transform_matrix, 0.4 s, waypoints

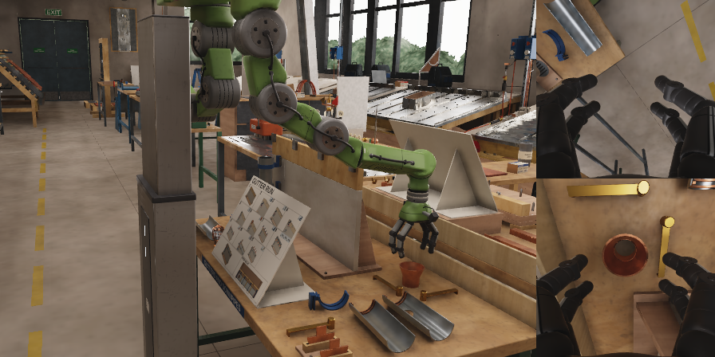R 558 -237 111, 0 0 -100, -100 0 0, 86, tips 19 -51 146, 18 51 147, -18 51 146, -18 -51 147. L 31 588 346, 0 0 -100, -82 57 0, 66, tips 19 41 146, 18 -41 146, -18 -40 147, -18 41 147. Base. Camera -383 -1405 647, 37 90 -22, 93 -38 2
right matrix: 0.000 -1.000 -0.004 0.558 -1.000 0.000 0.003 -0.237 -0.003 0.004 -1.000 0.111; gripper: 0.086; thumb: 0.019 -0.051 0.146; index: 0.018 0.051 0.147; middle: -0.018 0.051 0.146; ring: -0.018 -0.051 0.147
left matrix: -0.572 -0.820 -0.005 0.031 -0.820 0.572 -0.003 0.588 0.005 0.002 -1.000 0.346; gripper: 0.066; thumb: 0.019 0.041 0.146; index: 0.018 -0.041 0.146; middle: -0.018 -0.040 0.147; ring: -0.018 0.041 0.147
base: 0.000 0.000 0.000

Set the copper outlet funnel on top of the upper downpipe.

right matrix: 0.004 -1.000 -0.006 0.559 -1.000 -0.004 0.002 -0.236 -0.002 0.006 -1.000 0.057; thumb: 0.019 -0.050 0.146; index: 0.018 0.050 0.146; ring: -0.018 -0.050 0.146
left matrix: -0.572 -0.820 -0.005 0.032 -0.820 0.572 -0.003 0.588 0.005 0.003 -1.000 0.346; gripper: 0.065
